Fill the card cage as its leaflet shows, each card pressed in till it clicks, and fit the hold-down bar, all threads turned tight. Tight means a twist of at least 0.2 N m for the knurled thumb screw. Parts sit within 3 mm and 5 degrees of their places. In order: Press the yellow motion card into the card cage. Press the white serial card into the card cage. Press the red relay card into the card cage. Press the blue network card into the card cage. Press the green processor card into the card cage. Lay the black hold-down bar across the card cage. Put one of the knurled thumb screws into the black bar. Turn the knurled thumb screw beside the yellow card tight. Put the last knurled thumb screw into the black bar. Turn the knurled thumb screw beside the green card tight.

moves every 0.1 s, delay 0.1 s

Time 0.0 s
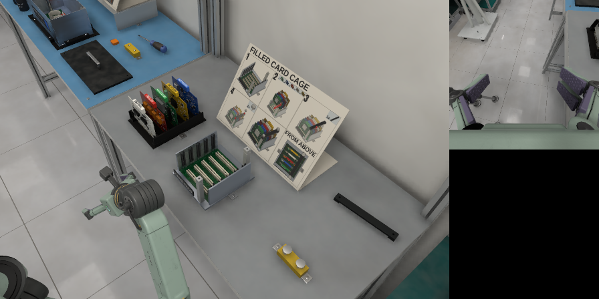C549 R419711390441567546565504576120e468741306

hold
B502497500
B506489500
B512479500
B516471500
B518469500
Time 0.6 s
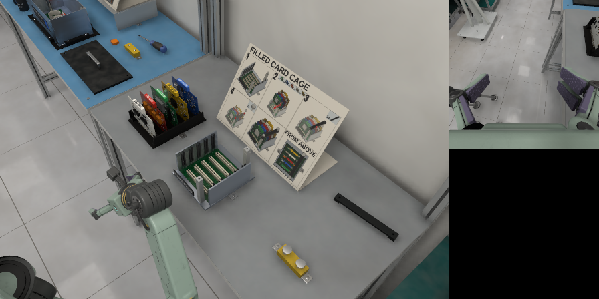C549 R425711390442567546565504576120e473741306

B516472499
B512478499
B506488500
hold
hold
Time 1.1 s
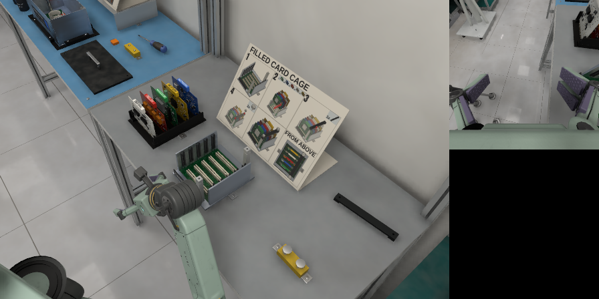C549 R439711390441567546565504576120e488741306

hold
hold
hold
hold
R501494512500505500460
R503487526500511499460
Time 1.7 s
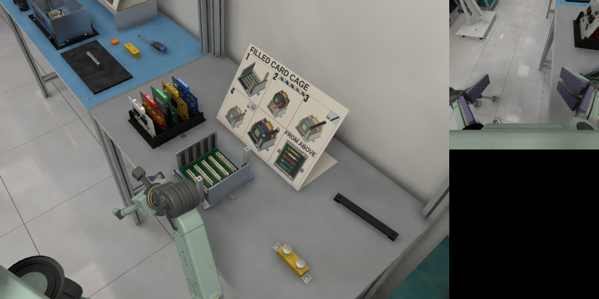C549 R438711390442567546565504576120e487741306

R504481539499516499460
R505477547499521499462
R505476552500524499500
R505477552500524498500
R505478554500525499500
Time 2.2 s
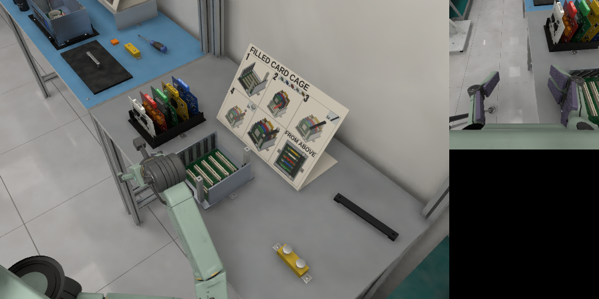C549 R440701410459569560585504553087e493723315

R506480555500525499500
R506483556500525499500
R506485556500526499500e492455539
R506489557500526499500e487458543
R507493557499526499500e482461546
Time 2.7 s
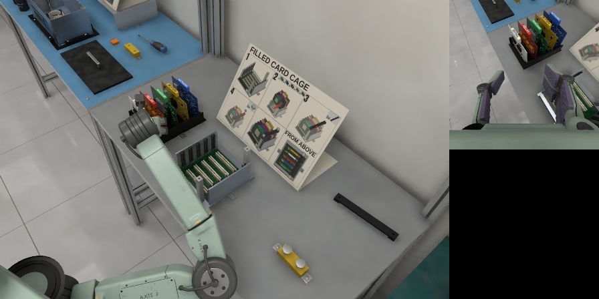C549 R443692439489571570599503512075e493697333

R507497557499527499500
R506500556500527499500
R506504555500526499500
R506507557499526499500
R506510557499526499500
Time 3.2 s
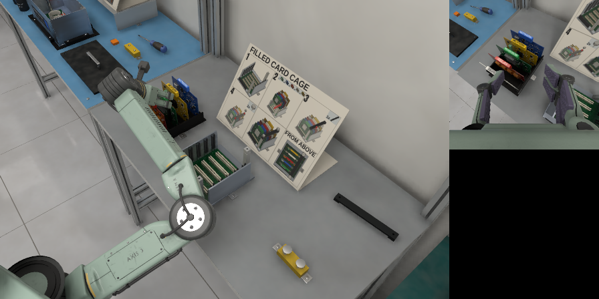C549 R446691468522573565594502466075e480679358

R506512555499526499500
R506514554499525500500
R505515551500523500500
R504513538500518499500
R502509525500513499500
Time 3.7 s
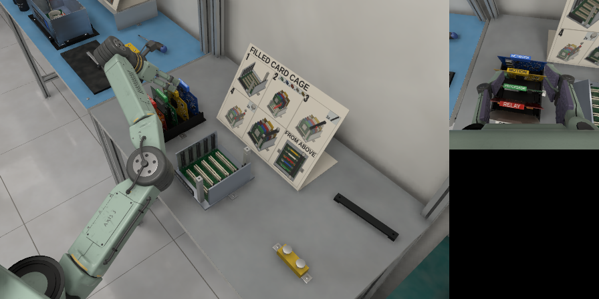C549 R450697497547575547570501428075e452676387

R501505514501508499500
R501502506
R501501502
hold
hold
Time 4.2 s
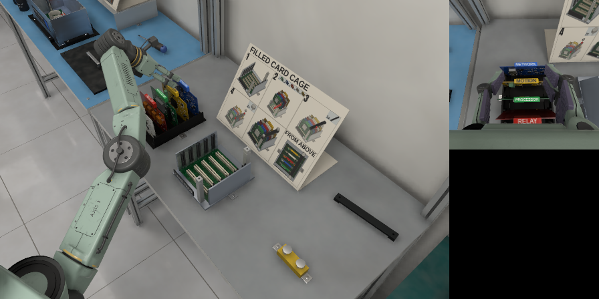C549 R450699504553574540560500420075e439678395

hold
hold
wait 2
R501509498
R501518496500499500500
R502525496499498500500
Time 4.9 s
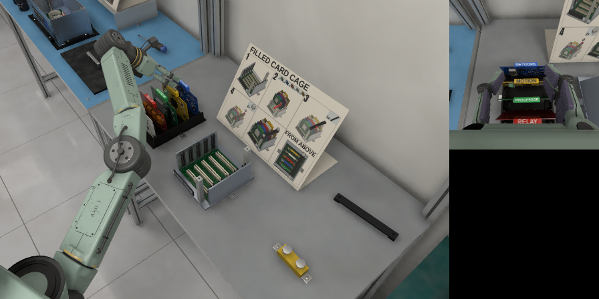C549 R450700504554574541560500420075e440679395

R501526497
R500522498
R500517499
R500509500
hold
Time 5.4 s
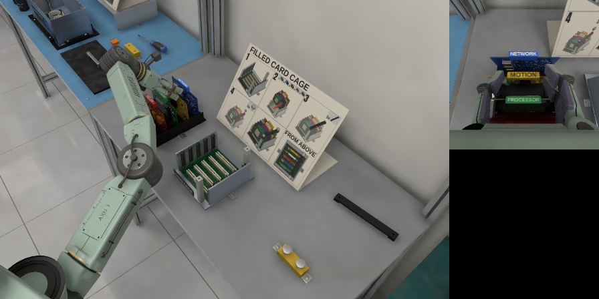C549 R451712503553574541562500421075e447683393

R499500500
R499500500500500500475
hold
hold
hold
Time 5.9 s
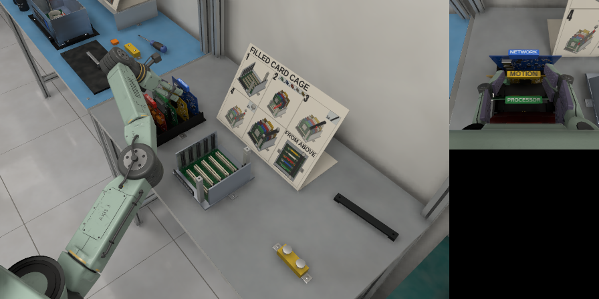C549 R451713503553574541562500421071e447684394

hold
hold
hold
hold
hold
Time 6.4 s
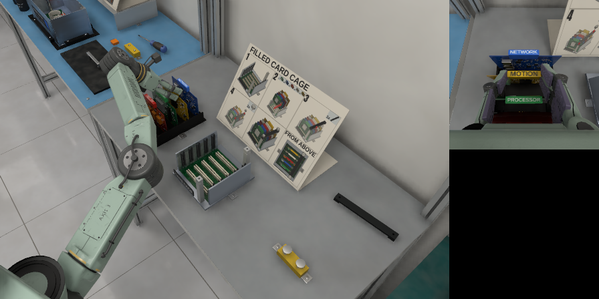C549 R451713503553574541562500421062e447684394

hold
R500488500
R500475500
R501459498
R504452495
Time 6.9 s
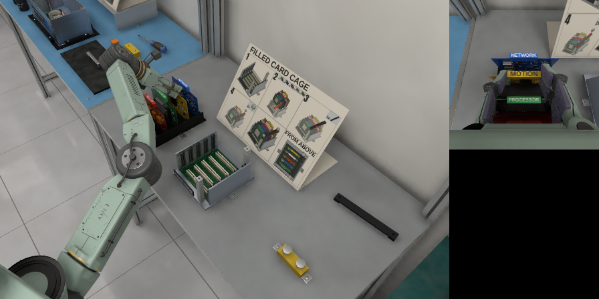C549 R451710503553574541562499421061e445682394

R509450489
R514453482
R520459475500500500500
R524466470
R528475466e530490474
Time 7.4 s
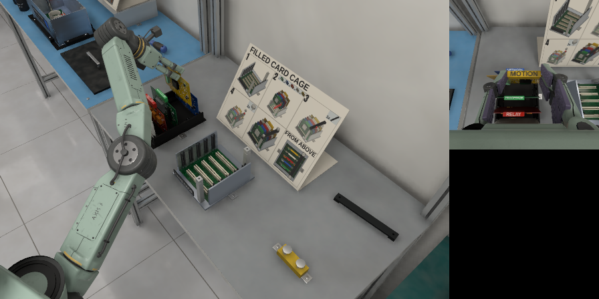C549 R456684495553574541562500421061e446670388

R530484462499500501500
R532492460
R533497459
R534499458
R533500458
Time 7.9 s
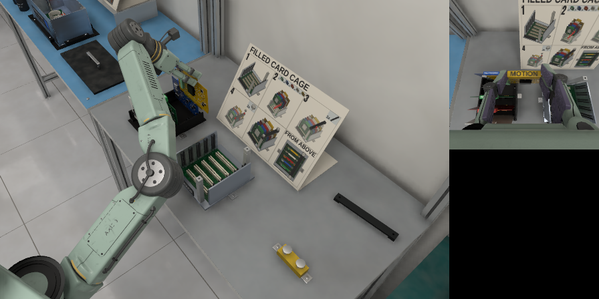C549 R472676476552575541562500422061e464666371

R533500458
R534500458499500501500
R534501458
R533504459499500501500
R527515465e520515467
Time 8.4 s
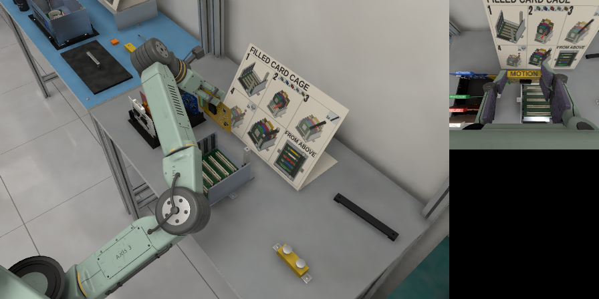C549 R489676454552575541562500422061e479668350

R520527474499501501500
R512530486
R505525495
R500513499
R500504500
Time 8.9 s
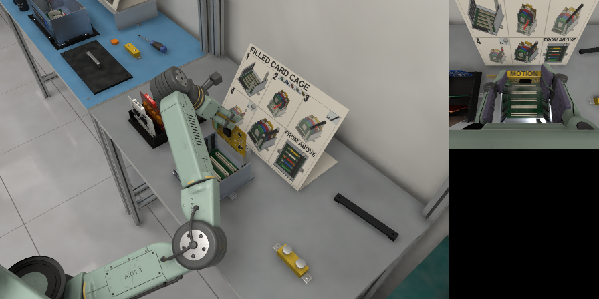C549 R498687442551576540562500421061e486676337

hold
R500500500
hold
hold
R500507500
R501514499
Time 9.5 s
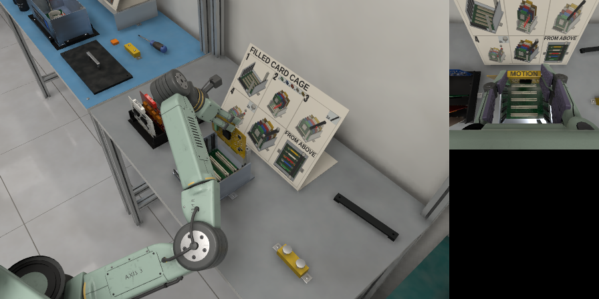C549 R498688442551576540562500421061e487676337

R501521499
R501523500
R500525500
R500525500
R500526500
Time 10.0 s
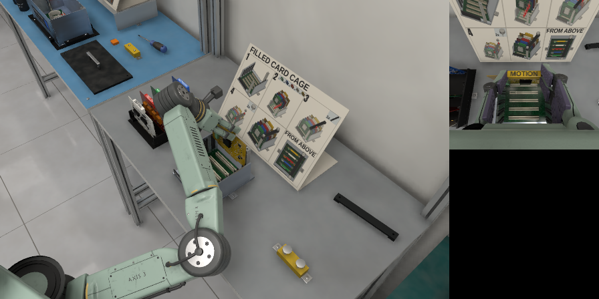C549 R499698442551576540562500421061e489681335

R500524500
R500519500
R500514500
R500511500
R500510500
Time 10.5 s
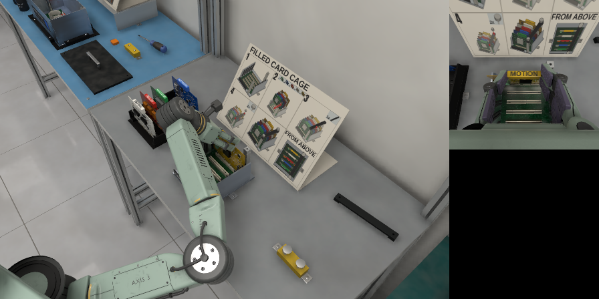C549 R499709442551576540562500421061e491687334

R500513500
R501516500
R501516501
hold
hold
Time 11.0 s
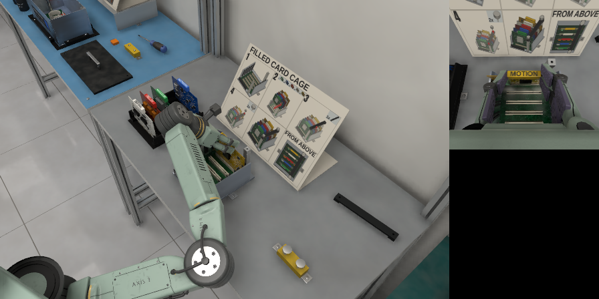C549 R498711442552575541562500421061e491688333

R502506501
R502501501498500502514
R501500500
hold
hold
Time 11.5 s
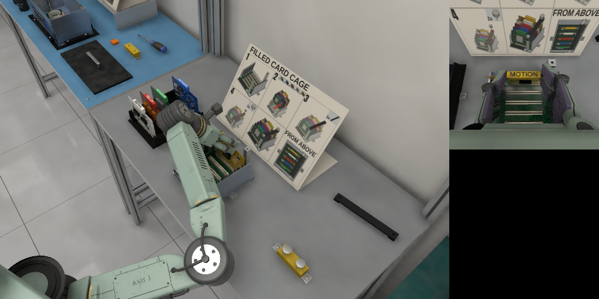C549 R499712442551576539562499421068e491688333

hold
hold
R499487501
R496474503
R483469510
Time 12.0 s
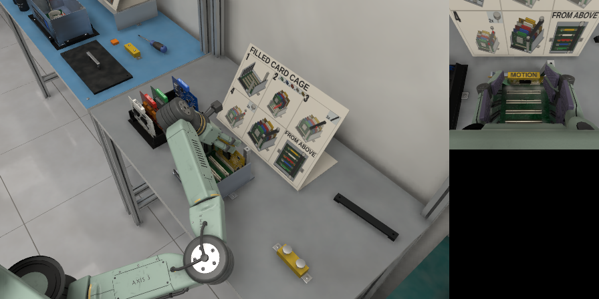C549 R498708442551576539562499421076e491687334

R469475517501500499500
R458487523
R453497525
R452502526
R452503526e482497538
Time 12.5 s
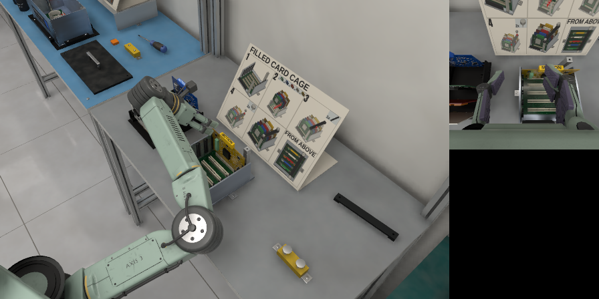C549 R479700452552576540562500421076e485678347

R452503526
R451503526
R451503526
R451503526501499499500
R450503527
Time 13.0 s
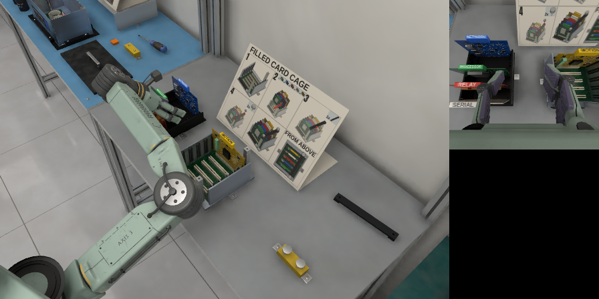C549 R453701466552575540561499421076e473676367

R452502526
R453503525
R455503524
R464502519501500500500
R475501513
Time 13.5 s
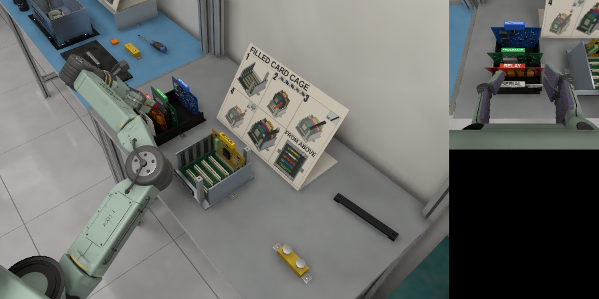C549 R429703479552575540562499421076e455675385

R488500506
hold
R500500500
hold
hold
R500511501
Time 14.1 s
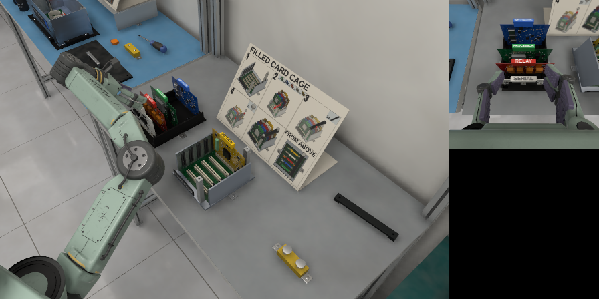C549 R424703482552575541562500421076e449675389

R500522501
R500526501
R499521500
R500512500
R500505500
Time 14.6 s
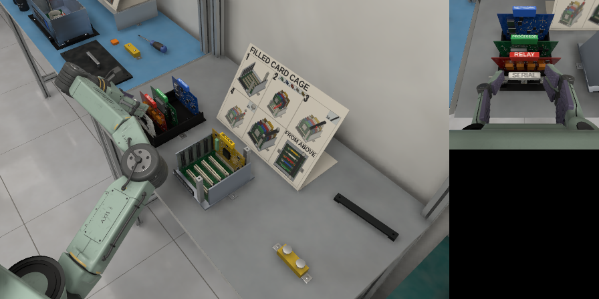C549 R424712482552575541562500421076e451679389

hold
R500500499500499500475
hold
R500500500500500500500
hold
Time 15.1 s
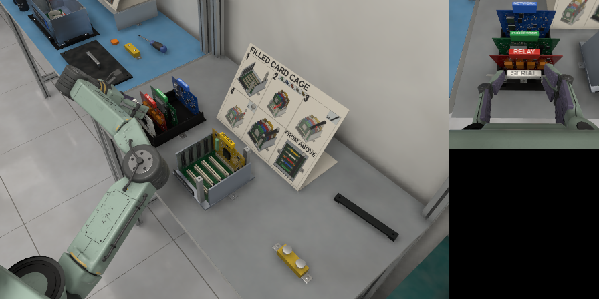C549 R424713482552574542562500422070e451680389

hold
hold
hold
hold
hold
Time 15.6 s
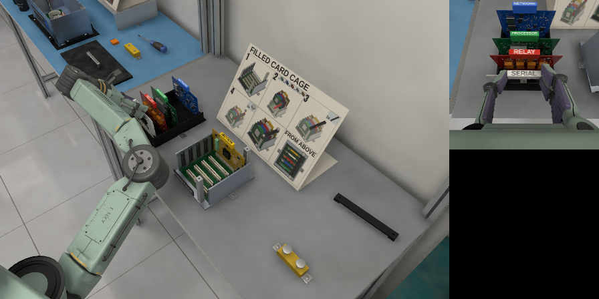C549 R424713482552574542562500422062e451680389

hold
R500487500
R500472500
R502457498
R505450494e495480495
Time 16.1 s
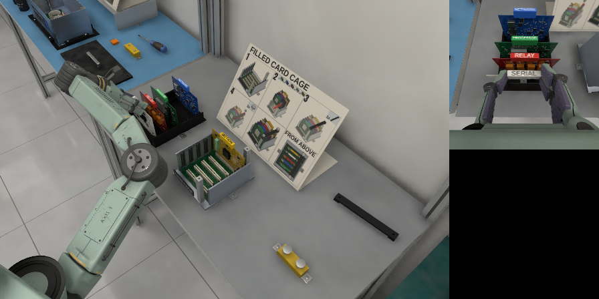C549 R424708482552575541562500422061e450677389

R510449487
R516452480
R524460475500500500500
R530467472
R538478471
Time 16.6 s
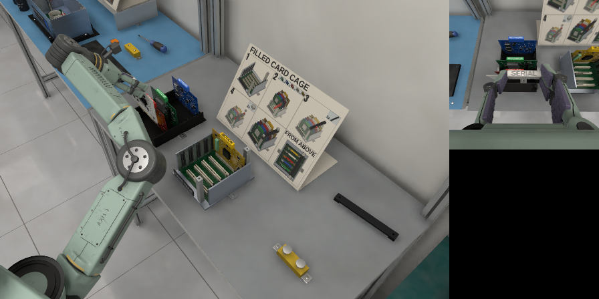C549 R431683474552575542563500422061e453666382

R543486471499501500500
R546494472
R549498472
R548501473499500501500e529510468
R548500474
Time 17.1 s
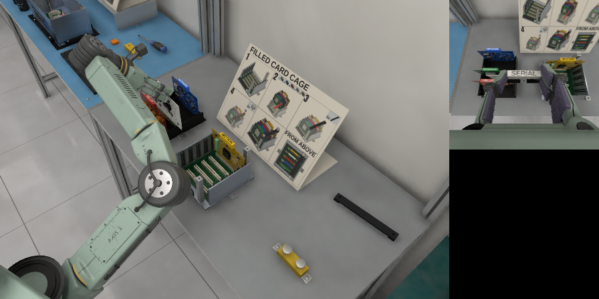C549 R453676459552575541562500422061e468664364

R548500473
R548499473
R549500472499501500500
R546502474
R541514477
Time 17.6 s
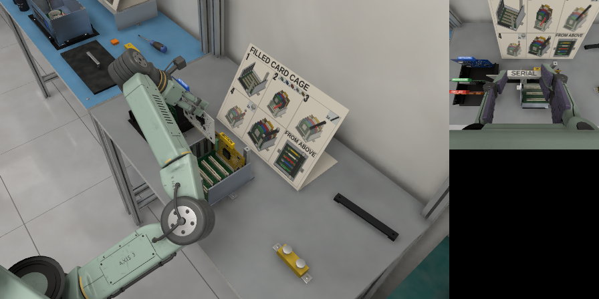C549 R479676445551576540562500422061e481670346

R532526482
R518529491500500500500e512521486
R507525496e508517493
R500514500e504510498
hold
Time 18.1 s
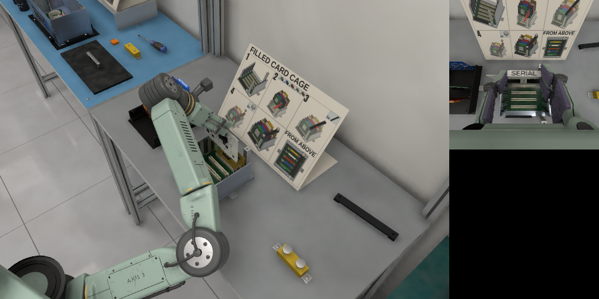C549 R493688437551576540562500422061e488679335

hold
hold
R500500500
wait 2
R500507500
R500515500
R500521499
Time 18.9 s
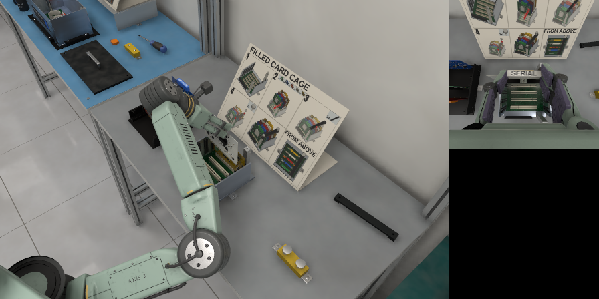C549 R492690437551576540562500422061e488680335

R500523499
R500524500
R500524500
R500523500
R500523500
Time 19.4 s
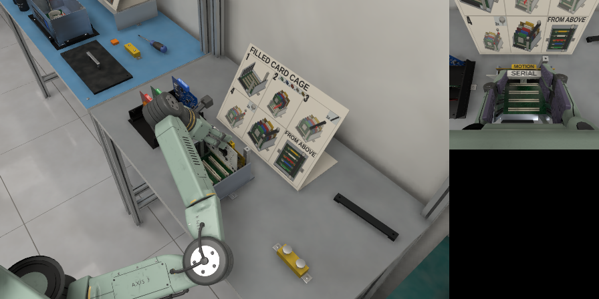C549 R492702437551576540562500422061e491686333

R500519500
R500513500
R500510500
R500511500
R501513500499500501500
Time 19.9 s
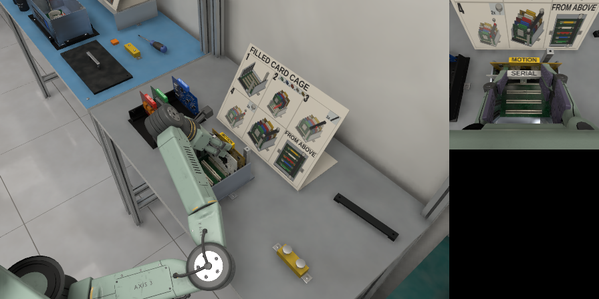C549 R492710437551576540562500422061e492690332

R501516500
hold
hold
R501511501
hold
R501510501
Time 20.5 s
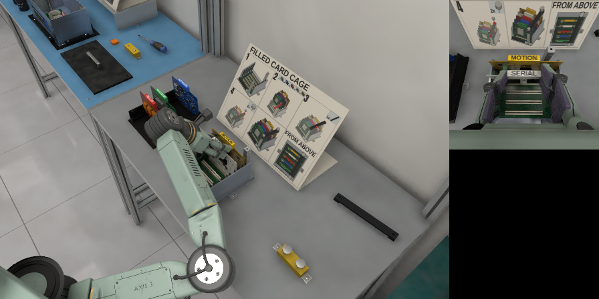C549 R492712437552575541562500422061e492692331

R501505501
R501501500498500502514
R501500500
hold
hold
hold
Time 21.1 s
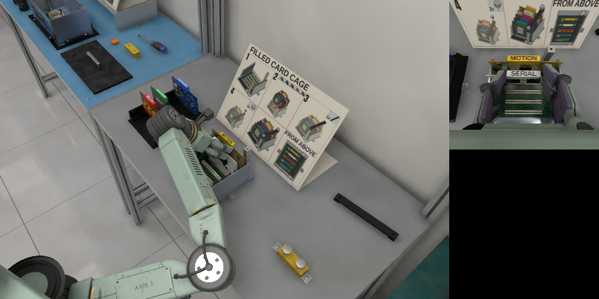C549 R493712437550577540562500422073e492691332

hold
hold
hold
R499488501
R497476503
R487470511501500499500
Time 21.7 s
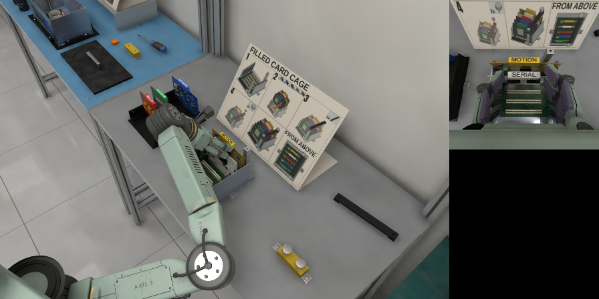C549 R492709437550577540562500422076e492690332

R476474521
R466485529
R462496533
R460502535
R460503535501500499500e480496543
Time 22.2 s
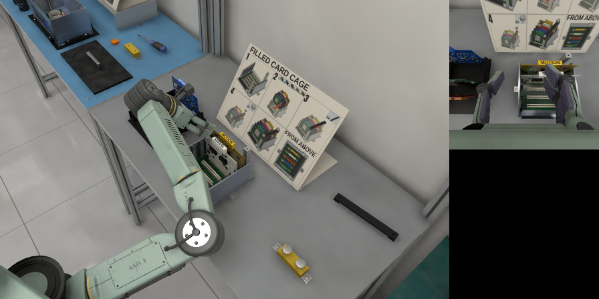C549 R479700448551576540562500422076e486682347

R460503534e478498542
R461503534
R461503534
R461503534
R461503533501500499500
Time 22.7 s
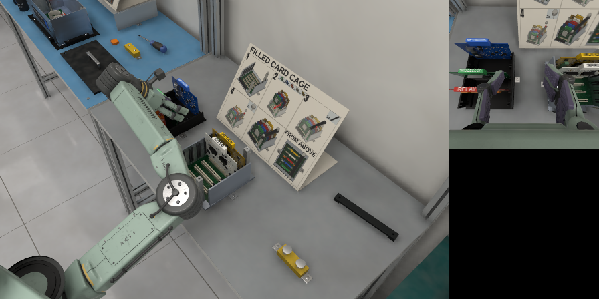C549 R456702469552576540562499422076e473680369

R461502533
R461502533
R465502531
R472502524
R481502517
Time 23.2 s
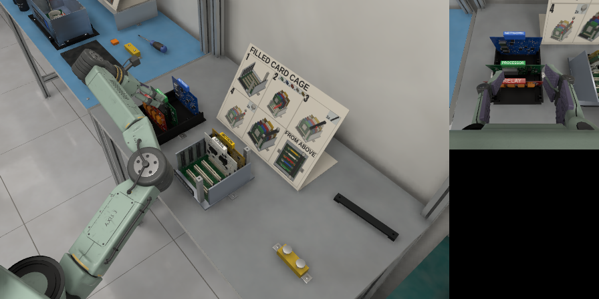C549 R436703486552575540562499421076e455679387

R491501508
R497500503
hold
R500500500
hold
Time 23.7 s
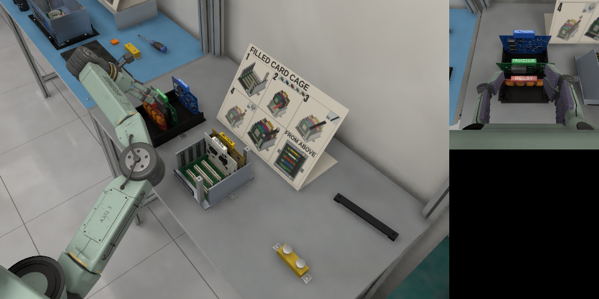C549 R433703489552575541562500422076e449679390

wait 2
R501511500
R501521500
R501525501
R500521500
R499513500
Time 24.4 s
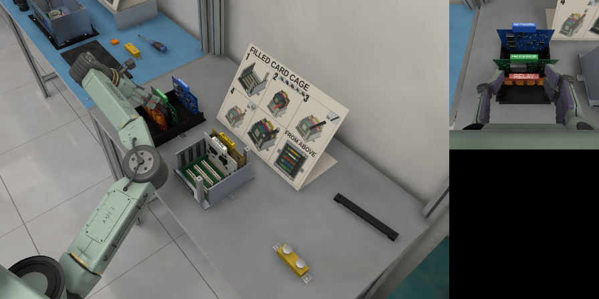C549 R433710489552575541562500422076e451682390

hold
R500500500
R500500500500500500475
hold
hold
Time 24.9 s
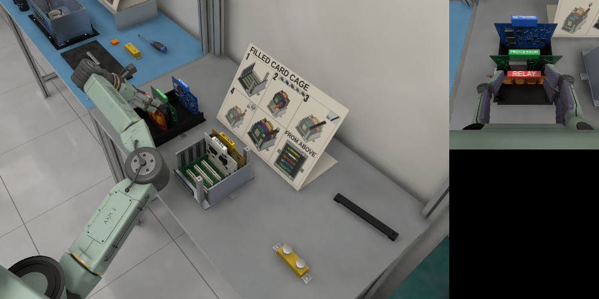C549 R433713489552575541562500422075e451684391

hold
hold
hold
hold
hold
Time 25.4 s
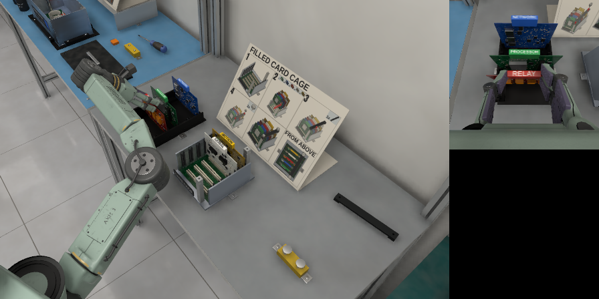C549 R433713489552575541562500422062e451684391

hold
hold
R500488500
R500474500
R501459498
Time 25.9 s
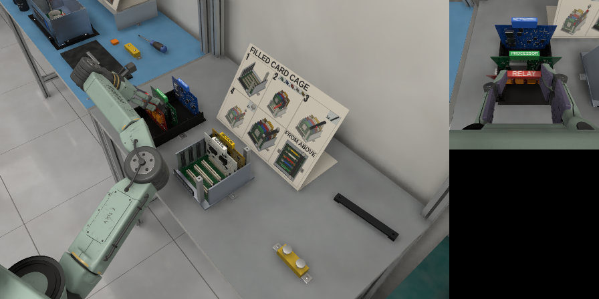C549 R433710489552575541562500422061e451683391

R504453494
R509450488
R515453482
R521459475e515484481
R526466471
